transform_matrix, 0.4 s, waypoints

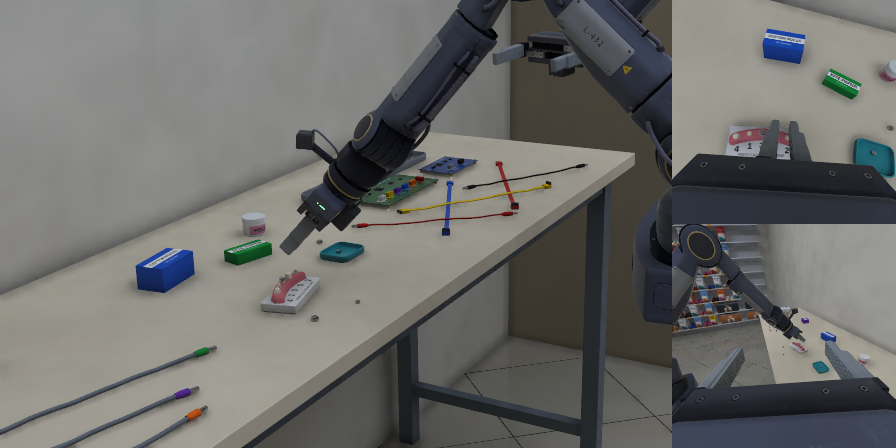R 401 -138 296, 37 93 -7, 93 -37 0, 110. L 651 264 78, 67 7 -74, 10 -100 0, 13. Camera -107 1685 620, 41 -86 -30, -91 -42 -4
right matrix: 0.029 0.930 0.367 0.401 0.064 -0.368 0.927 -0.138 0.998 -0.003 -0.070 0.296; gripper: 0.110
left matrix: 0.740 0.100 0.666 0.651 0.074 -0.995 0.067 0.264 0.669 -0.001 -0.743 0.078; gripper: 0.013

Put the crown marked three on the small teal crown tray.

right matrix: 0.028 0.930 0.367 0.401 0.064 -0.369 0.927 -0.138 0.998 -0.002 -0.070 0.296
left matrix: 0.737 0.148 0.660 0.651 0.110 -0.989 0.099 0.300 0.667 -0.001 -0.745 0.056
